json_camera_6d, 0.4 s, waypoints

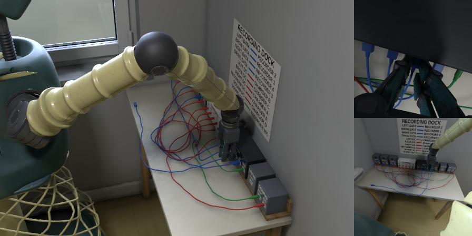R 193 143 1647, -1 81 59, 26 57 -78, 15. Base. Camera 1904, 0 -81 -59
{"arm": {"position": [0.193, 0.143, 1.647], "rotation": [0.965, -0.147, 0.217, 0.261, 0.568, -0.781], "gripper": 0.015}, "base": [0.000, 0.000, 0.000]}

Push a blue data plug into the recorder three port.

{"arm": {"position": [0.206, 0.141, 1.650], "rotation": [0.969, -0.147, 0.201, 0.249, 0.563, -0.788], "gripper": 0.008}, "base": [0.000, 0.000, 0.000]}
